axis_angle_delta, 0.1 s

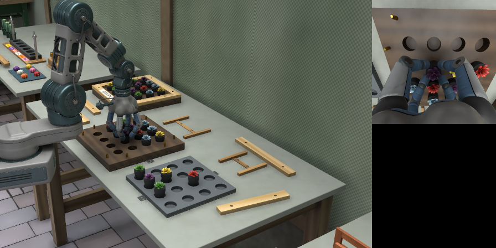R 449 137 62, 0 0 -100, 50 87 0, 33, tips 0 -26 157, 25 0 158, 0 26 157, -27 0 157. Base. Camera 88 -1547 894, 31 85 -42, 94 -34 1

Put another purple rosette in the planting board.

position: 0.0 0.0 -1.2; gripper: 1.9; thumb: 0.0 0.4 -0.2; index: -0.9 -0.1 -0.3; middle: 0.1 -0.8 -0.4; ring: 1.0 -0.1 -0.4
base: 0.0 0.0 0.0
